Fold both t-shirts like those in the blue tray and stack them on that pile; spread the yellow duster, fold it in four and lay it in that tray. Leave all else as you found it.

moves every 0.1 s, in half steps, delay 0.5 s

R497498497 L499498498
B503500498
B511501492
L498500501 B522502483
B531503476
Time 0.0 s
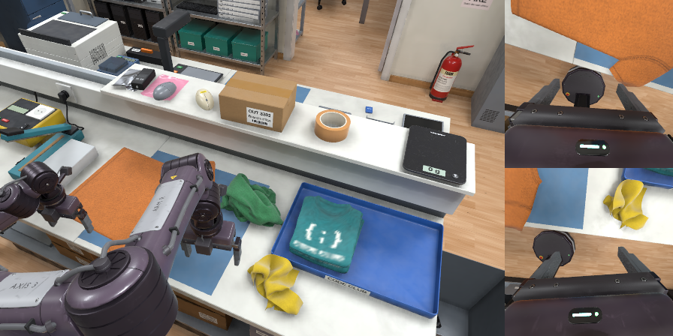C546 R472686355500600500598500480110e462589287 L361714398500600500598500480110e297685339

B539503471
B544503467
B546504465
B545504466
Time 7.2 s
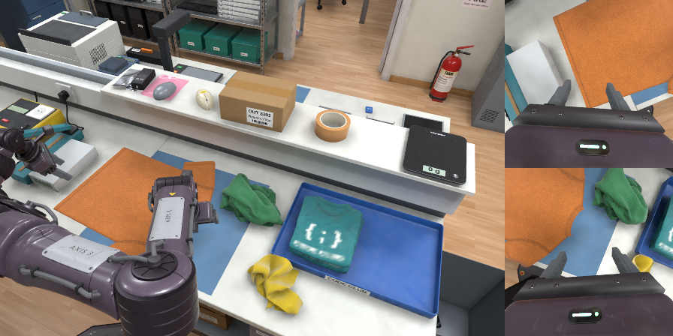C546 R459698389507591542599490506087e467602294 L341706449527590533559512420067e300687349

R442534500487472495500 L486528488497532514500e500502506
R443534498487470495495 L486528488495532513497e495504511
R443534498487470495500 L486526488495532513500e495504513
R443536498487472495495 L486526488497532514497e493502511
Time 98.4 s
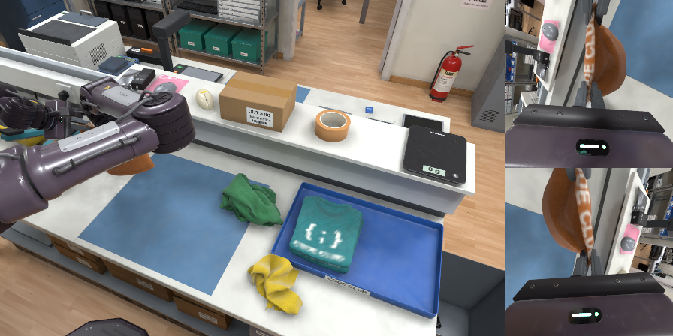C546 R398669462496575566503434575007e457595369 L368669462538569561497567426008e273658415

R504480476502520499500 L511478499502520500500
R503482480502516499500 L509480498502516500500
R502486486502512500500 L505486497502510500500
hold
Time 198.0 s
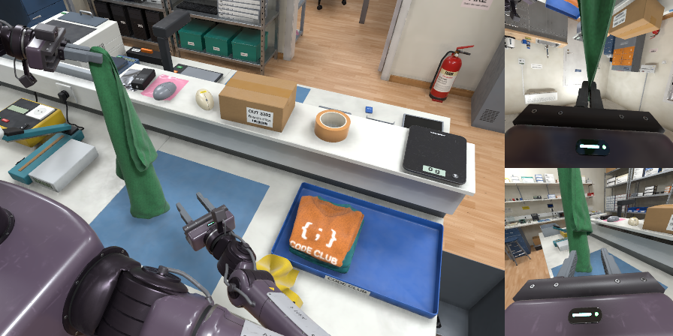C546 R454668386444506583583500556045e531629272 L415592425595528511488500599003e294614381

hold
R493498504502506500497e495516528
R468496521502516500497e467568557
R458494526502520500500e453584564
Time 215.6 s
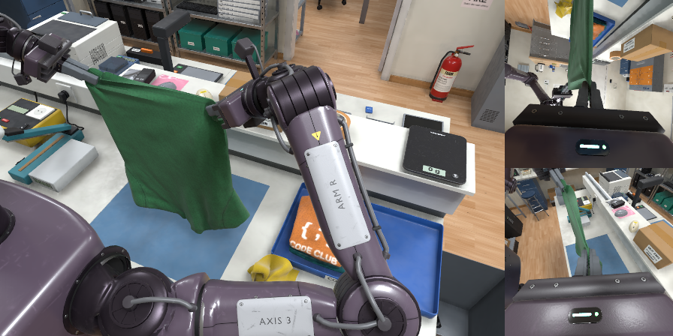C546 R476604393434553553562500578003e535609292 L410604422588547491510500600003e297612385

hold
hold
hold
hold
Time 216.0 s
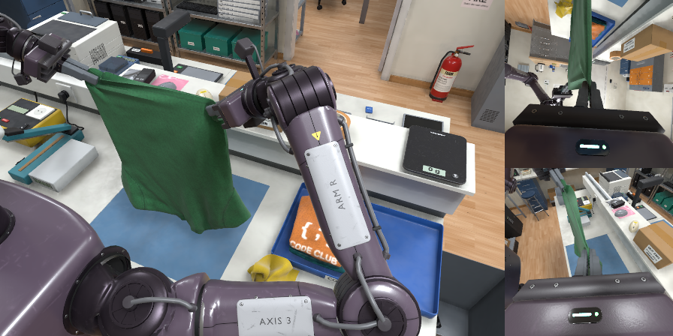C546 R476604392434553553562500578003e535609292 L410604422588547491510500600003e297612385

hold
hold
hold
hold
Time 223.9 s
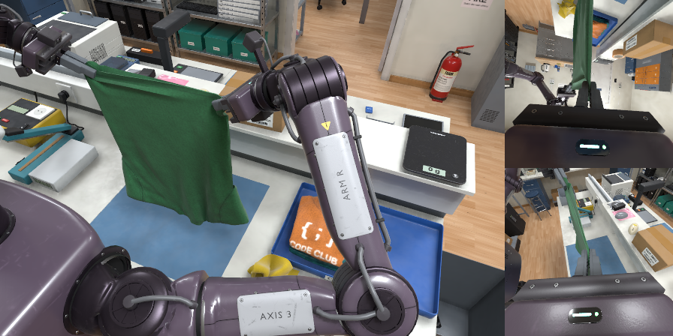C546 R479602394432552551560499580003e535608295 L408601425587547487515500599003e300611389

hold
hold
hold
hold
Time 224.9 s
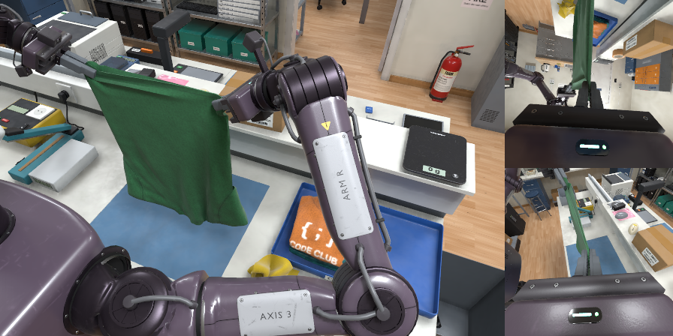C546 R479602394432552551560499580003e535608295 L408601425587547487515500599003e300611389

B459545499
B459545499
B461542499
B465537499
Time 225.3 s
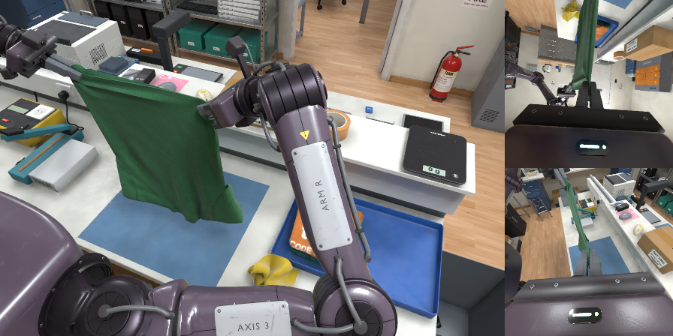C546 R472602390432552551560500580003e525608291 L401601422587547486516500599003e290611385

B471531499
B478524500
B486514500
hold
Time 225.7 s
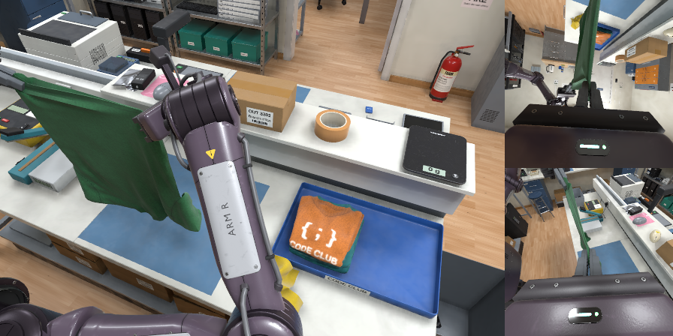C546 R441601380432553551560499580003e500608282 L371601411588546486516500599003e266611377

hold
R513502499500500502500
R503498497
hold
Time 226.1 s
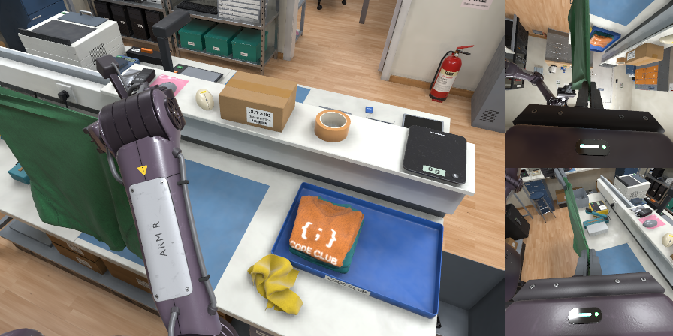C546 R425601374432553551560499580003e482608276 L355601406587546486516500599003e249611371

hold
hold
hold
hold
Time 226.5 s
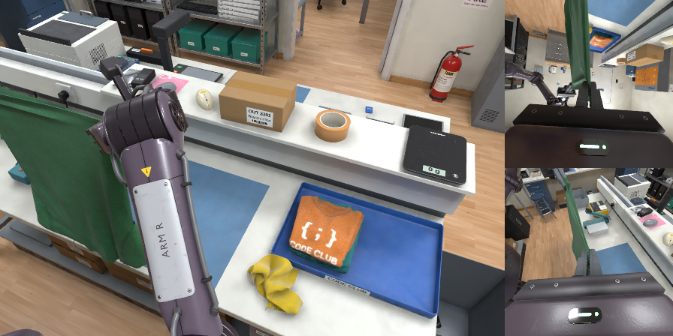C546 R427602375432552551560500580003e481608275 L357602406587547486516500599003e247611371

hold
R501500496 L501498496
hold
hold
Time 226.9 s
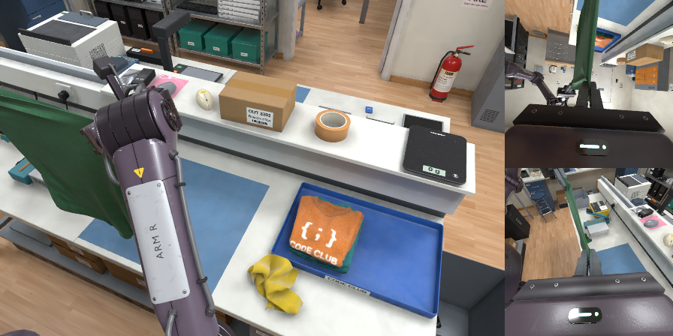C546 R425601374432552551560499580003e481608275 L355601405587546486516500599003e247611370

hold
hold
hold
R500498498
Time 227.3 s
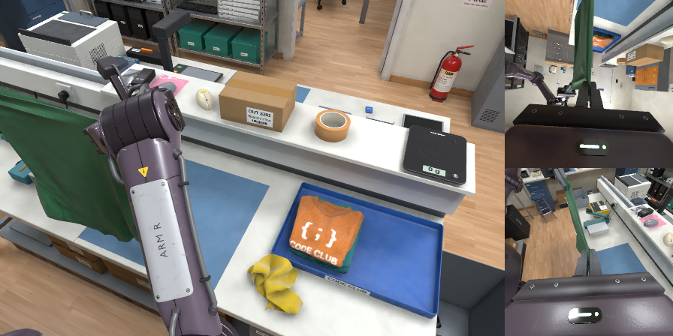C546 R426602375432552551560500580003e481608275 L356601406587547486516500599003e247611370

hold
hold
hold
hold
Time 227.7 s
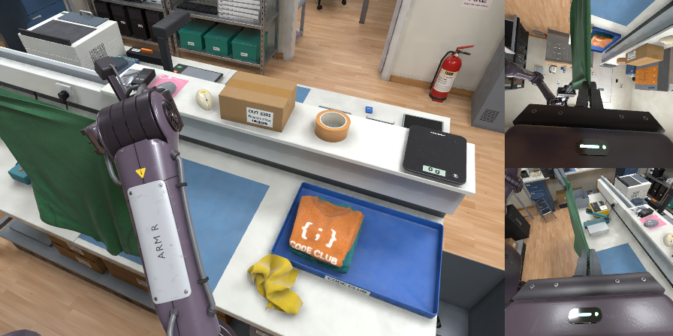C546 R425602374432552551560500580003e481608275 L355601405587547486516500599003e247611370

hold
hold
hold
hold
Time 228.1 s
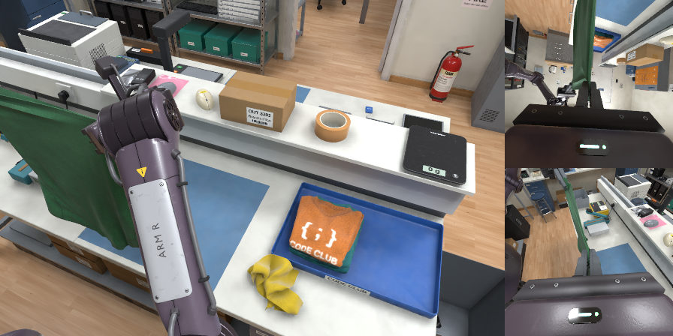C546 R425602374432552551560500580003e481608275 L355601405587547486516500599003e247611370

hold
hold
hold
hold
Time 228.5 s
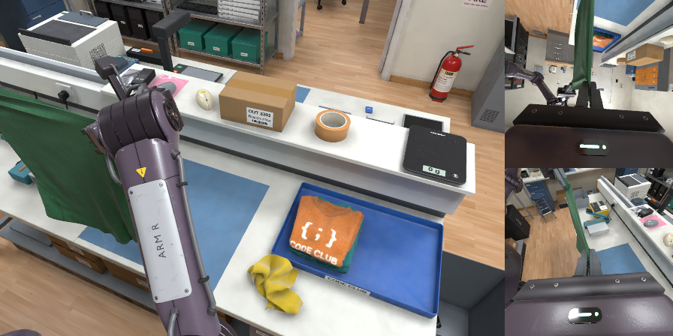C546 R425602374432552551560500580003e481608275 L355601405587547486516500599003e247611370

hold
hold
hold
hold
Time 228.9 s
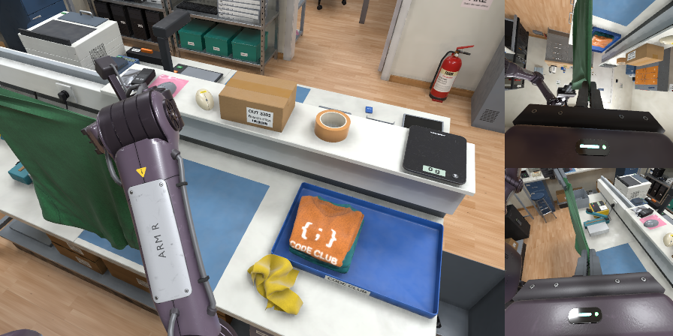C546 R425602374432552551560500580003e481608275 L355601405587547486516500599003e247611370

hold
hold
hold
hold
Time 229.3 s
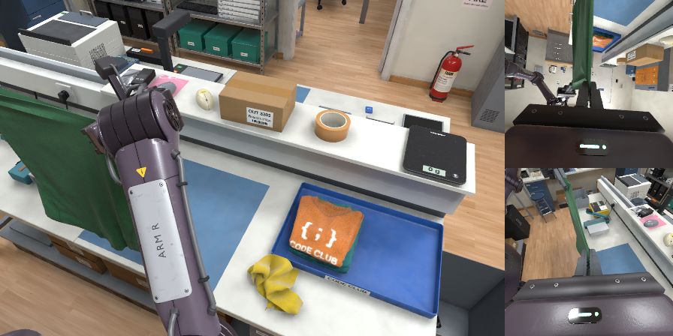C546 R425602374432552551560500580003e481608275 L355601405587547486516500599003e247611370

hold
hold
hold
hold
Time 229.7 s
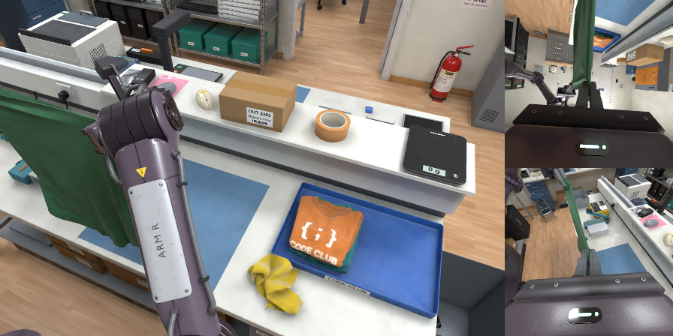C546 R425602374432552551560500580003e481608275 L355601405587547486516500599003e247611370

R495510478 L493510480501500502500
R490522458499500498500 L488522460501502504500
R486532443499498498500 L481532444502502509500
R483540436499498498500 L479542437502504509500
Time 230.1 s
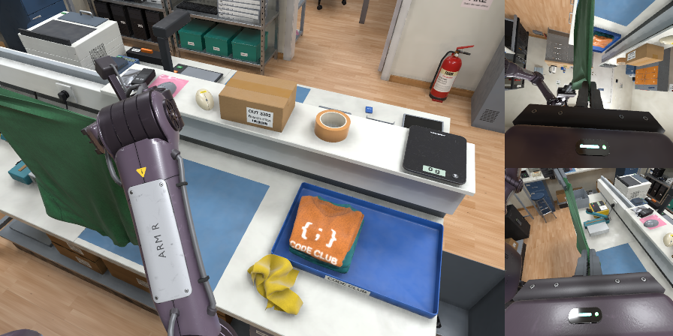C546 R425602374432552551560500580003e481608275 L355601405587547486516500599003e247611370

R485550438497498497500 L479552439501504511500
R487556445497496497500 L481556446501504513500
R488560458495496497500 L486560459501504513500
R491562469495496495500 L488564468503506513500
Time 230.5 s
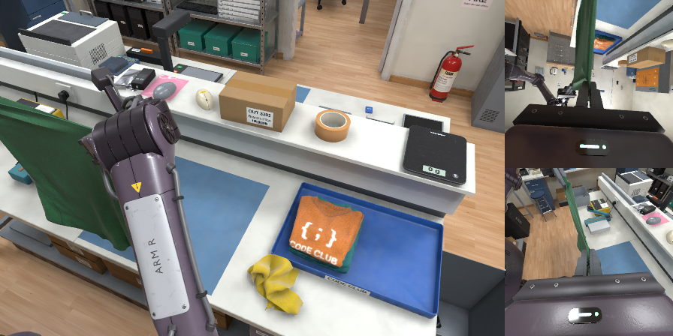C546 R424605369433554551560500580003e481610271 L354605400586549486517500599003e244612367

R492568475494496492500 L488570476503506513500
R491576477492496490500 L489576479503506513500
R491584479492494490500 L489584479503506513500
R493590480493492488500 L488590481505508514500
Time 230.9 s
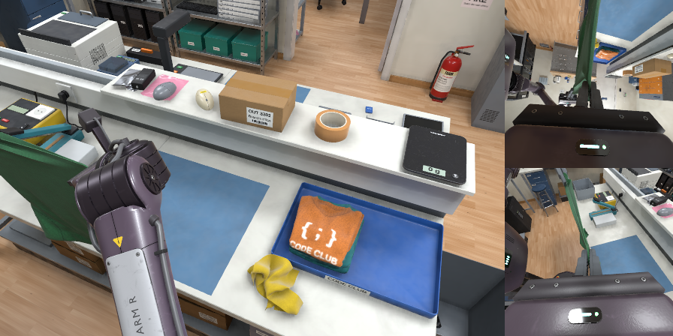C546 R421616357433556549559500581003e479614257 L350616388582556484519500598003e238614359

R495594480493492486500 L490594483504508516500
R496596483491492485500 L491596485504508516500
R495598486491492487500 L493598488504506516500
R497596489491492485500 L492598492504506516500
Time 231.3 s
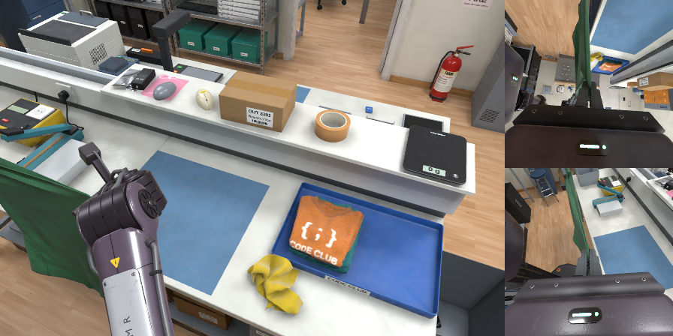C546 R419632352435562544556500583003e477615250 L348632383575563482523500597003e236615354

R500592492491494485500 L491594494504508516500
R501590494493494486500 L493592496505508514500
R503594497493494486500 L496594501507508514500
R504596501493492486500e511514544 L499596504506508516500
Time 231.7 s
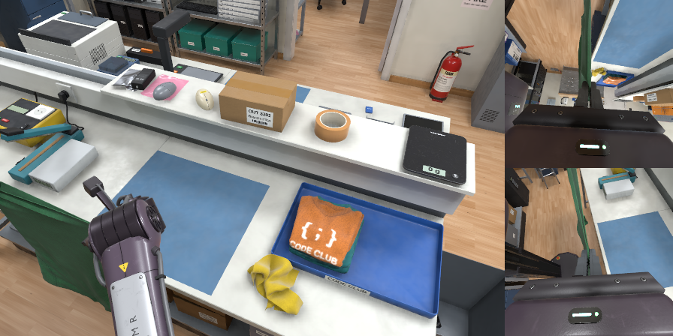C546 R418653349439571536551500586003e477616250 L347652380567571480529500596003e236616354

R507594506493492486500e510518550 L500596508506506516500e530518543
R510590511495494486500e507524551 L501594513507506514500
R508584510495496488500 L502584515507506512500
R509574513496496491500 L505576514506504510500
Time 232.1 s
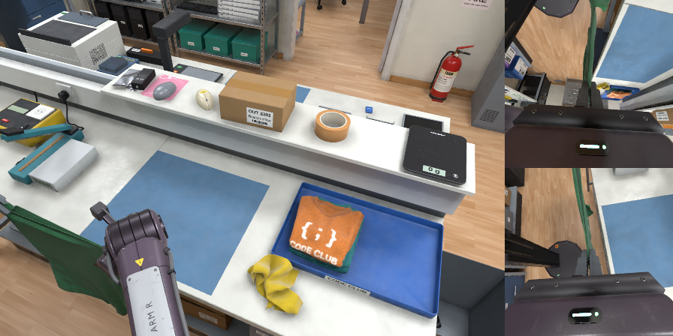C546 R418674348445579529546500589003e479619256 L346673380559578479534500594003e238618358

R512564519498498493500 L507564520504502507500
R513554530499500496500 L511556530
R520548544499500496500 L517550546503500505500
R527546556 L524548558
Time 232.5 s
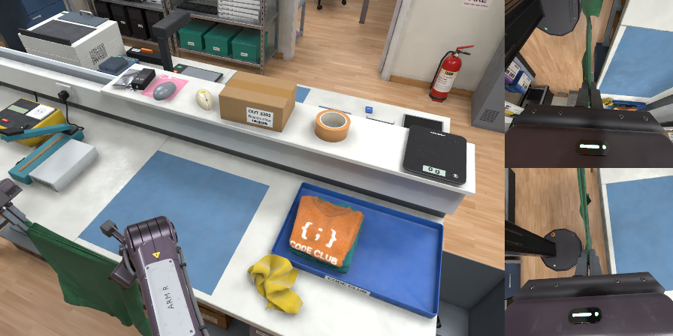C546 R419694350451585522541500591003e480623266 L347694382549585479539500592003e244622367

R532544568 L530544570501500502500
R535540573499502498500e488516571 L531542574501500502500
R533532571 L529534572
R533524566501500496500 L526528567
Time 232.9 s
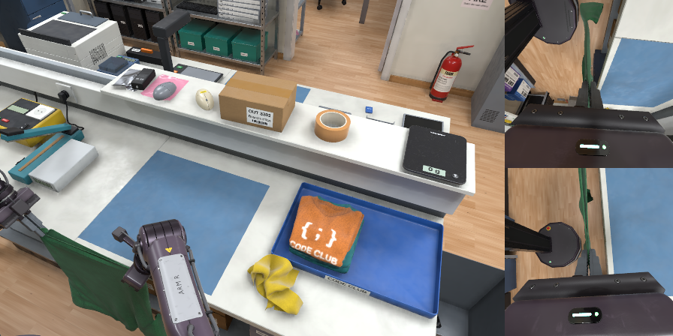C546 R421708356454587519540500592003e480628274 L349708388545587480540500592003e250627373

R527518555 L521520555
R522510545 L516512543503500503500
R514502524 L508504525
hold
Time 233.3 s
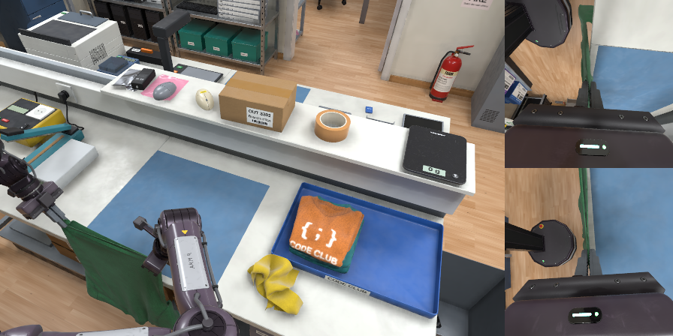C546 R428718371456588518540501592003e479633288 L356717403544588480540501592003e261632382

hold
hold
hold
hold
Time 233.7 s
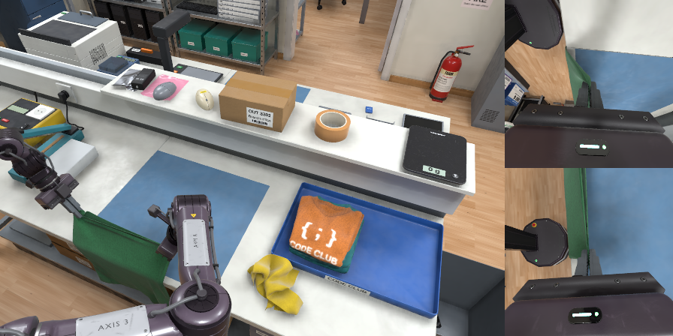C546 R433722383456588518539500592003e475636299 L361721414543588481540500591003e272635387

hold
hold
hold
hold
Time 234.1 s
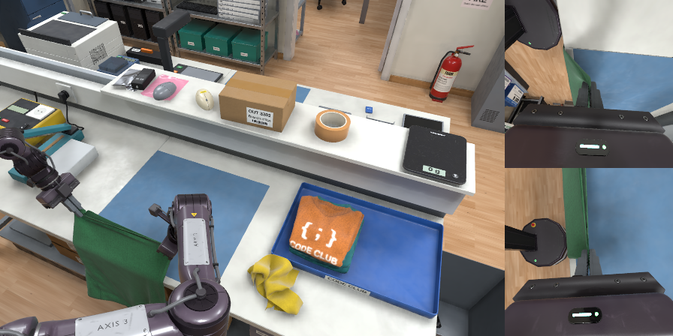C546 R433721383457588519539500592003e475636300 L361721415543588481540500592003e273635387

hold
hold
hold
hold
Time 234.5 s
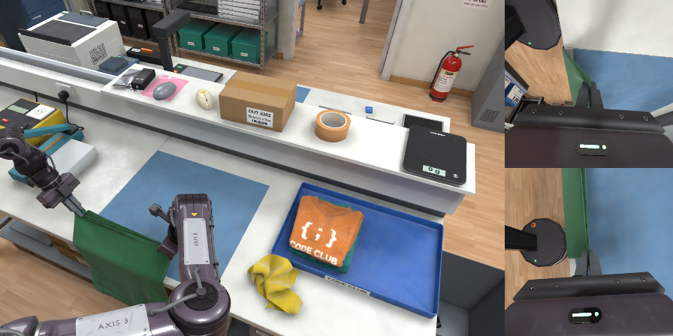C546 R433722383457588518539500592003e475636300 L361721415543588481540500592003e273635387

hold
hold
hold
hold
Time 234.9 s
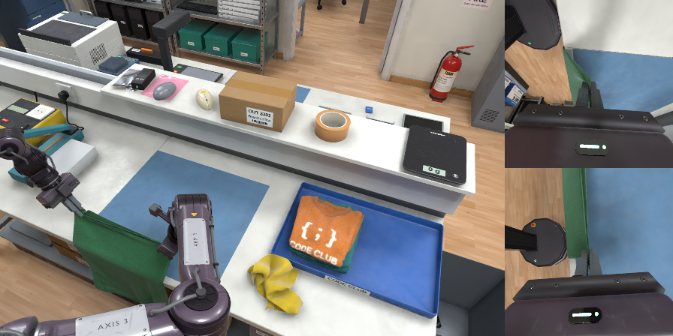C546 R433722383457588519539500592003e475636300 L361721415543588481540500592003e273635387

hold
hold
hold
hold
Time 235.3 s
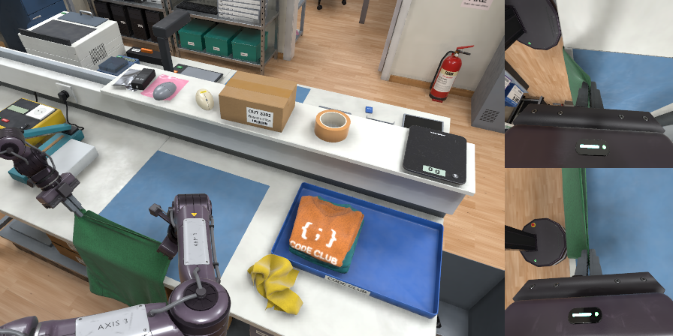C546 R433722383457588519539500592003e475636300 L361721415543588481540500592003e273635387

hold
hold
hold
hold
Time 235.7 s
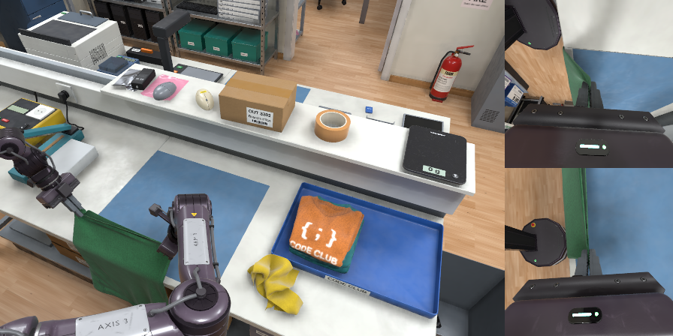C546 R433722383457588518539500592003e475636300 L361721415543588481540500592003e273635387

hold
hold
hold
hold
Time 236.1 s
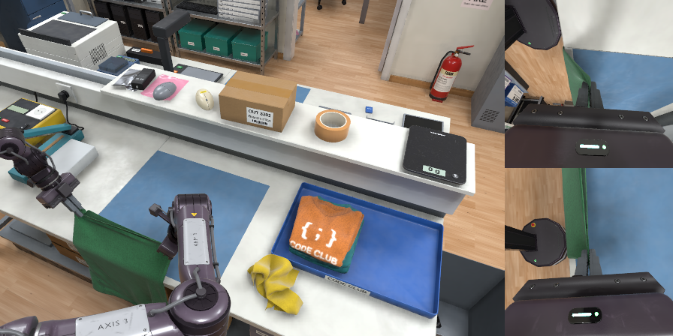C546 R433722383457588518539500592003e475636300 L361721415543588481540500592003e273635387

hold
hold
hold
hold
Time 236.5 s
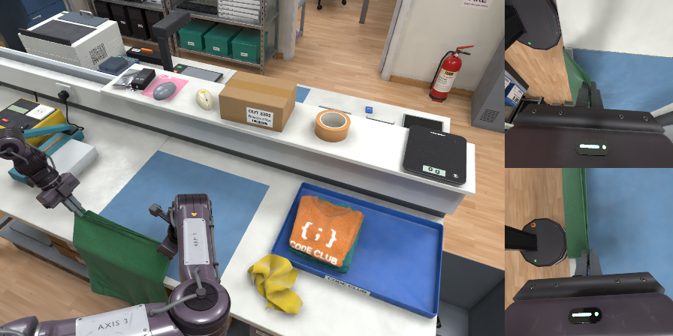C546 R433722383457588518539500592003e475636300 L361721415543588481540500592003e273635387

hold
hold
hold
hold
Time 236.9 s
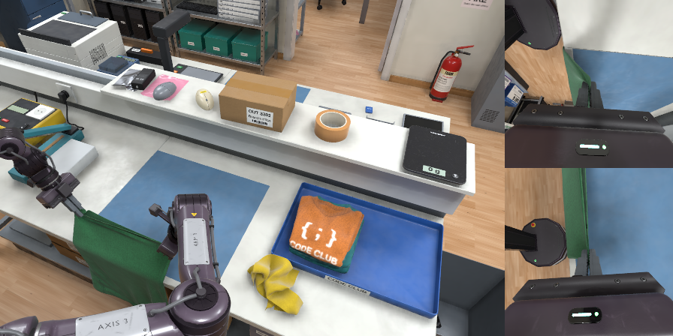C546 R433722383457588518539500592003e475636300 L361721415543588481540500592003e273635387

hold
hold
hold
hold
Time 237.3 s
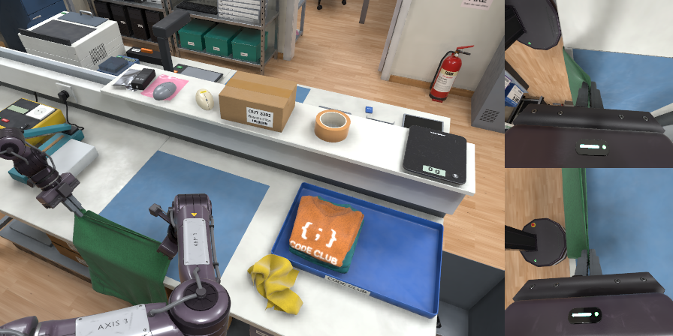C546 R433722383457588518539500592003e475636300 L361721415543588481540500592003e273635387

hold
hold
hold
hold
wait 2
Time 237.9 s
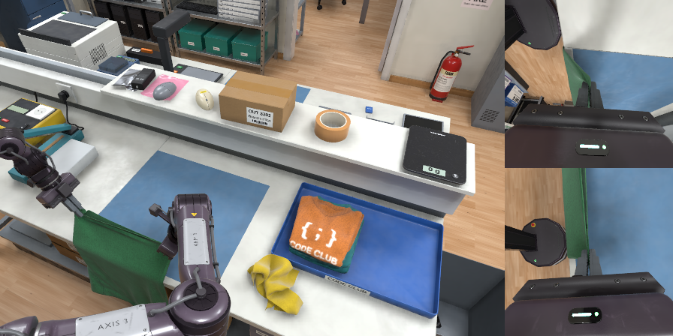C546 R433722383457588518539500592003e475636300 L361721415543588481540500592003e273635387

hold
B504500500
B512501500
L500500502 B520501501
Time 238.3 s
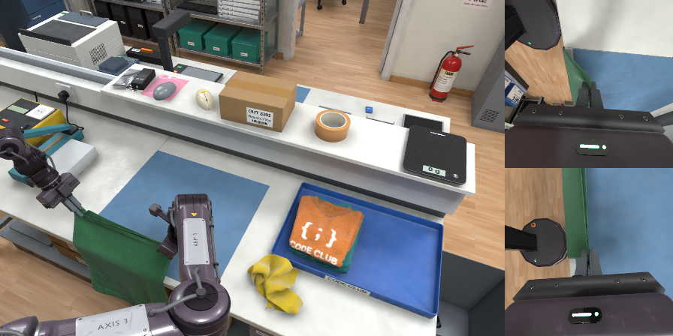C546 R433722383457588518539500592003e475636300 L361721415543588481540500592003e273635387

B527501501
B534501501
B539502501
B542502501
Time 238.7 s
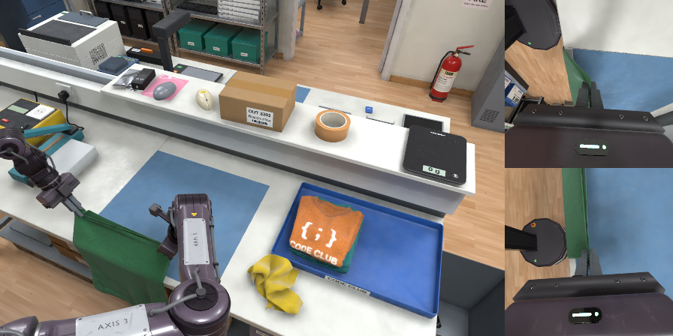C546 R433721383457588519539500592003e475636300 L361721415543588481540500592003e273635388

B543502501
B544501501
B544501501
B543502501
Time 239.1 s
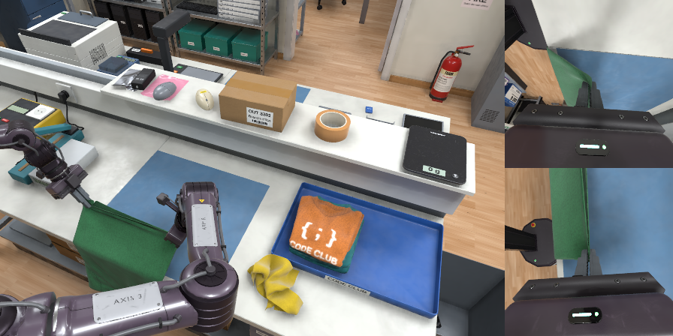C546 R437722392457588518539500592003e479636312 L364721424543588481540500592003e277635398

B539502500
B534501500
B528501501
B521501501
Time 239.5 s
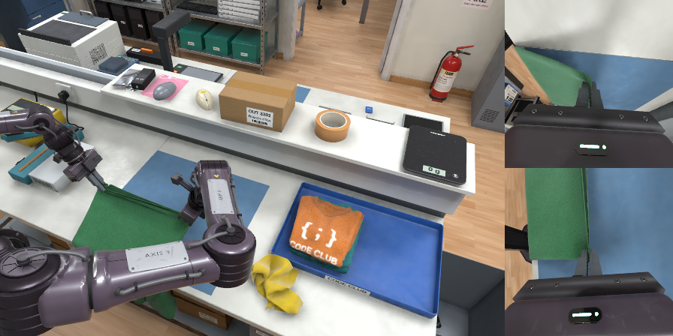C546 R444722412457588518539500592003e486636329 L371721444543588481540500592003e283635416

B514501500
B507500500
hold
hold
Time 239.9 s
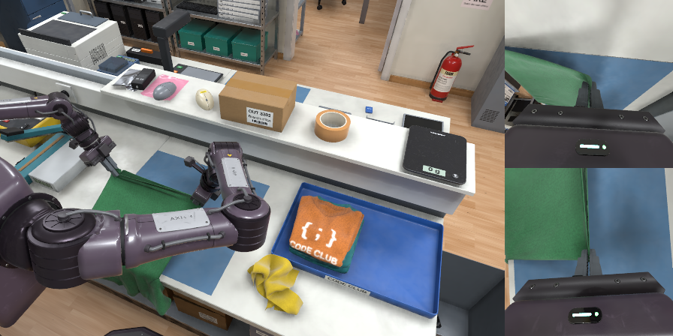C546 R450722429456588518539500592003e492636346 L378722460543588481540500592003e289635432

L499498498500500500500
hold
hold
R500500500 L500500500
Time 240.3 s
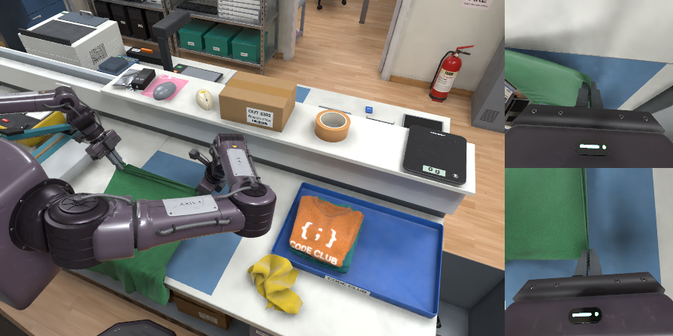C546 R452722435457588518539500592003e495635352 L380721467543588481540500592003e291635438

L499498498
hold
hold
hold
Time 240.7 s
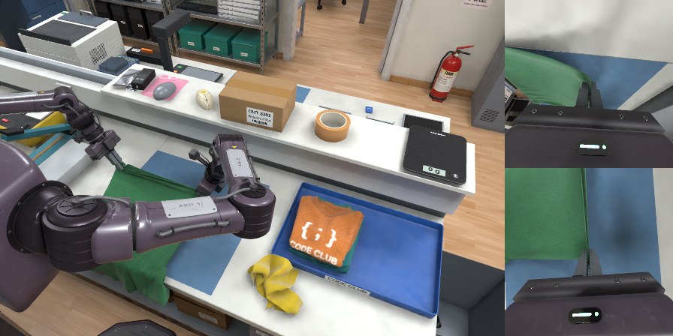C546 R452721435457588518539500592003e495636352 L380721466543588481539500592003e292635438

hold
hold
R507500506507500498500 L504502507507500498500
R513504516514500493500 L510506517514500495500
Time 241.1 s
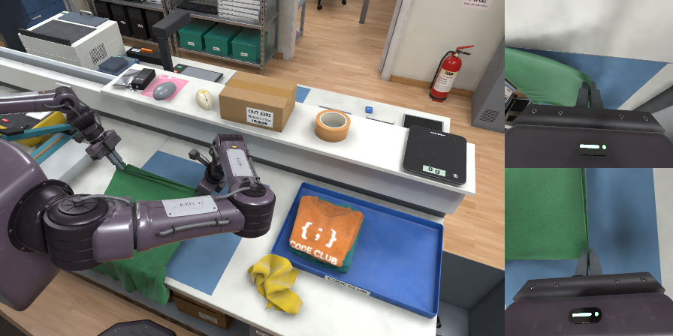C546 R452722435457588518539500592003e495636352 L380721466543588481540500592003e292635438

R519506523519502490500 L514510524518500492500
R524508529521502491500 L517512529523500491500
R525512533523502489500 L520514534525500492500
R526512536526502488500 L521516538527500490500
R527512538526502488500 L523514541527500490500
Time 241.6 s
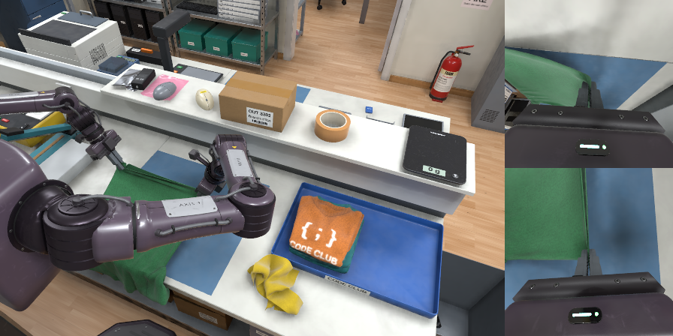C546 R452722435457588519539499592003e495636352 L380721466543588482539500592003e292635438

R527512538524502488500 L521514540525500490500
R525510538522502487500 L521514540523498491500
R524510537521502489500 L517514537522498493500
R523510539519502490500 L517512537520500493500
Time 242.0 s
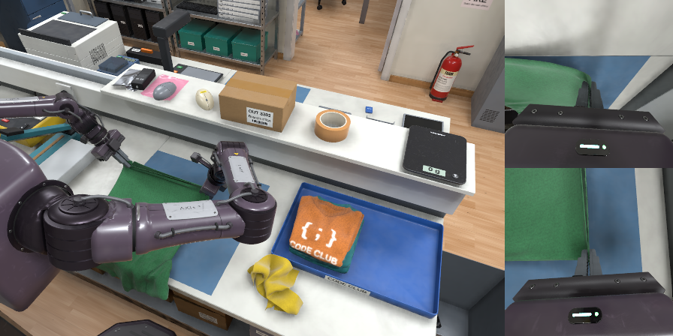C546 R457725442463587533538482590003e495637350 L384724473549587496539482590003e291637437

R524510537517502492500 L517512539518498494500
R523508539517502492500 L516512541518498494500
R522510543517502492500 L518512544518498494500
R524510543517502490500 L517512546516498494500e533510508
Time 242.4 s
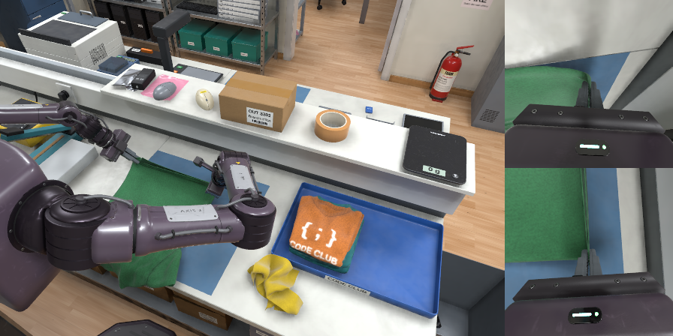C546 R461728449470583546537465586003e495640349 L389727481555583510538465586003e292640437

R524508543515502491500e482512530 L518512544516498496500e538504512
R522508543515504491500e481512532 L516510543516498496500e540502512
R521506540514504493500 L514508543516498496500e541502510
R518506536512502493500 L511508538513498497500e543502511
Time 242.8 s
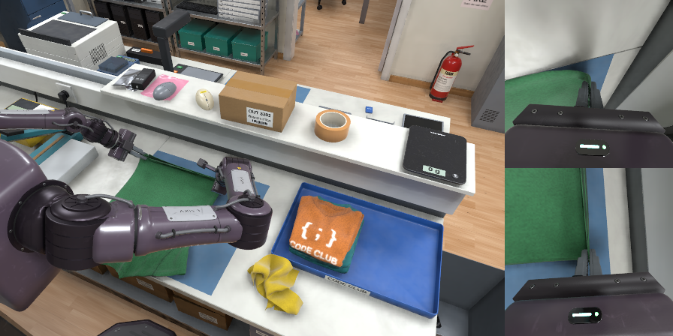C546 R466731459476578558534451580003e493644351 L394731491559578523535450579003e296644437

R517502531510502494500 L510504534511498497500e539502508
R514504524507502496500 L508504527509498498500e535502507
R512502519505500495500 L505502520506498500500e530504504
L501500511e520504501
